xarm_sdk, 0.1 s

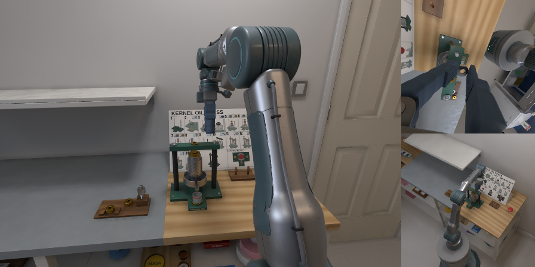R 514 73 269, -30 1 -95, -95 0 30, 21. Base. Camera -180 167 515, 93 -8 -35, -9 -100 -1
arm.set_servo_cartesian([513.6, 73.2, 268.7, 162.6, 0.6, -90.0])
arm.set_gripper_position(203)
base.move(0.0, 0.0, 0.0)

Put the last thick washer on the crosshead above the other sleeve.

arm.set_servo_cartesian([521.9, 59.2, 256.6, 162.6, 0.0, -89.8])
arm.set_gripper_position(194)
base.move(0.0, 0.1, 0.0)
